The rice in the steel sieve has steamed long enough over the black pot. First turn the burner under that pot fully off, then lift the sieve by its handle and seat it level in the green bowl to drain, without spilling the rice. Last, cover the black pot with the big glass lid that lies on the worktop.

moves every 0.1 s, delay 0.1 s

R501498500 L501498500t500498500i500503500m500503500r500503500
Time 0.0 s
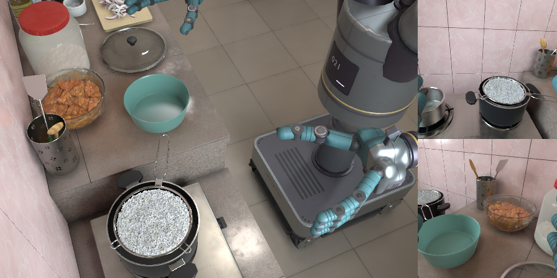C553 R459713541444507418417496556202t500381732i537616735m500616735r463616735e537601631 L556695372403507477476494597202t500620732i537383734m500383734r463383734e663579385

Lt500509495i500504501m500504501r500504501
Lt500508495i500516505m500516505r500516505
L501499501t500506497i500516505m500516505r500516505
Lt500501499i500516504m500516504r500516504
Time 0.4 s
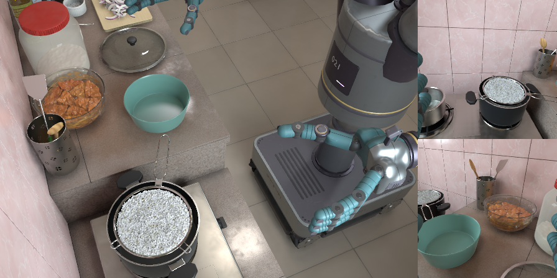C553 R459713540444507418417497556202t500381732i537616735m500616735r463616735e537601631 L556695372403507477476494597201t500626728i537397739m500397739r463397739e663579385

Lt500499500i500516504m500516504r500516504
Li500516503m500516503r500516503
Lt500497500i500516502m500516502r500516502
Lt500496501i500516502m500516502r500516502
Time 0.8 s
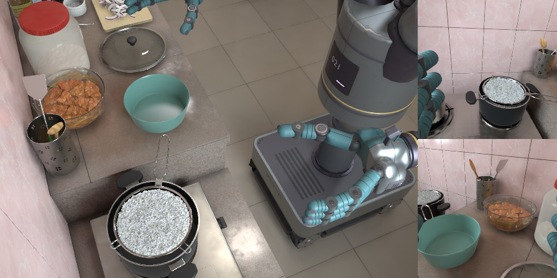C553 R459713540444507418417497556202t500381732i537616735m500616735r463616735e537601631 L556695372403507477476494597180t500624728i537417742m500417742r463417742e663579385

Lt500494502i500516501m500516501r500516501
Lt500492503i500516501m500516501r500516501
Lt500490502i500516500m500516500r500516500
Lt500490502i500516500m500516500r500516500
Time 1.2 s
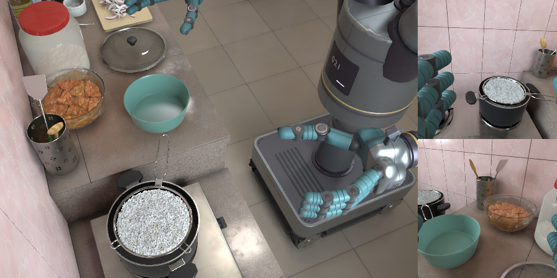C553 R459713540444507418417497556202t500381732i537616735m500616735r463616735e537601631 L556695372403507477476494597156t500618730i537434744m500434744r463434744e663579385

Lt500489501i500516499m500516499r500516499
Lt500487501i500516498m500516498r500516498
Lt500487501i500516498m500516498r500516498
L502497500t500490500i500516497m500516497r500516497
